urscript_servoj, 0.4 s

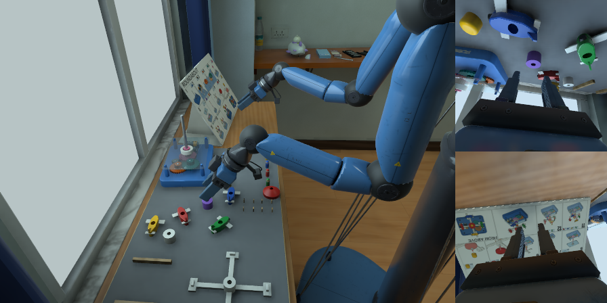R joints 13 11 89 32 -63 -44, 647 -237 968, 68 33 -66, -44 90 0, 30. L joints 5 -8 112 -12 -68 19, 506 292 943, 57 24 -79, -38 92 0, 46. Torso joints 778. Base. Camera 132 819 1502, 41 -73 -55, -88 -47 -4
servoj([0.2254, 0.1986, 1.5540, 0.5638, -1.0982, -0.7750]) # right
rq_move(175) # right
servoj([0.0791, -0.1469, 1.9635, -0.2079, -1.1880, 0.3287]) # left
rq_move(129) # left
set_torso([0.778])
set_base([0.000, 0.000, 0.0000])

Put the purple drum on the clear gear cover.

servoj([0.2253, 0.1991, 1.5532, 0.5638, -1.0981, -0.7750]) # right
servoj([0.0804, -0.1547, 1.9130, -0.2121, -1.1278, 0.3414]) # left
set_base([0.000, 0.000, -0.0002])
